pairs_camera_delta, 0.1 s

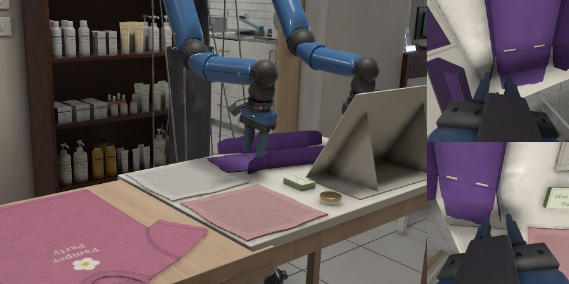R 116 21 1541, -9 91 40, 69 34 -63, 36. L 432 -10 1690, -9 91 40, -10 -40 91, 34. Base. Camera 1272, 2 -97 -26

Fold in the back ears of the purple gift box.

R: position x=+0 y=+10 z=+5 rotation rx=-0.1 ry=+0.0 rz=-0.1 grip=-3 | L: position x=+2 y=+11 z=+4 rotation rx=+0.0 ry=+0.5 rz=+0.1 | base forward=+0 left=+0 turn_left=+0.0
